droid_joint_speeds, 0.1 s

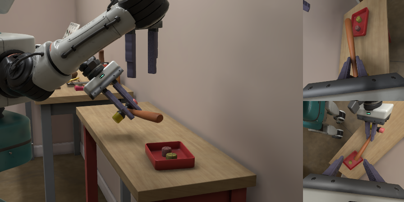R joints 149 53 -121 103 -54 101 133, 382 -286 245, 0 0 -100, 100 3 0, 80. L joints 87 11 -85 100 65 -56 -23, 471 -175 91, 33 -61 -72, -77 26 -58, 21. Torso joints 324. Base. Camera -563 -1092 442, 76 62 -22, 63 -77 0

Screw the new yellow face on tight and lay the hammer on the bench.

[-0.01, -0.01, 0.00, -0.01, 0.00, 0.00, 0.00, 0.37, 0.05, -0.16, 0.04, -0.37, 0.39, -0.26, 0.00, 1.00, 0.000, 0.000, 0.000, 0.00]
